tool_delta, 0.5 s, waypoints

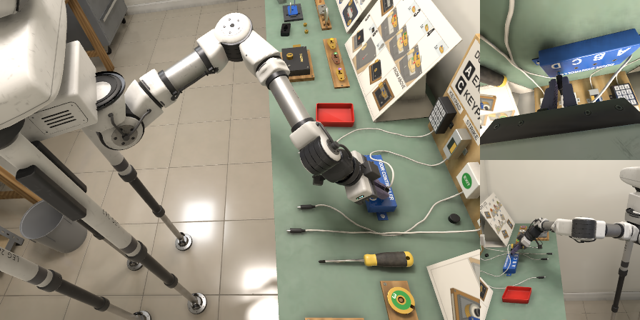R 255 674 379, 71 71 -2, 2 1 100, 11. Base. Camera 737, -11 79 60, 99 14 0

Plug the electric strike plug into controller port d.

R513500512500501501489 B500500500
